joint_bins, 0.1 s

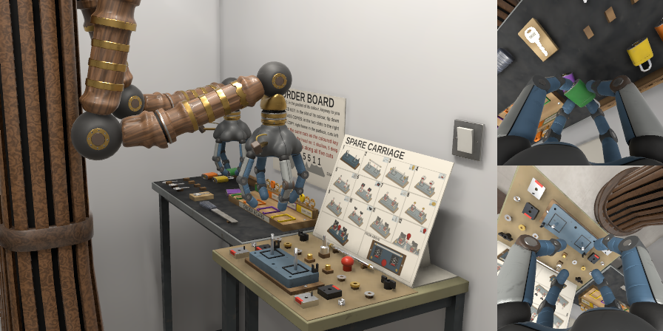R joints 13 -19 -1 130 0 -111 -97, 374 -303 185, 0 0 -100, 10 100 0, 78, tips 0 -49 179, 49 0 179, 0 48 179, -48 0 179. L joints 14 10 0 87 0 -96 -95, 607 372 86, 2 1 -100, -16 99 0, 37, tips 0 30 178, 33 0 178, 0 -27 178, -28 1 179. Torso joints 679. Base. Camera -354 -1538 598, 46 86 -23, 88 -47 0

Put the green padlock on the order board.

128 128 128 128 128 128 128 102 128 128 128 128 128 128 128 128 128 128 128 128 123 123 124 134 128 127 131 29 128 128 128 128 128 128 128 128 128 128 128 128 128 128 128 128
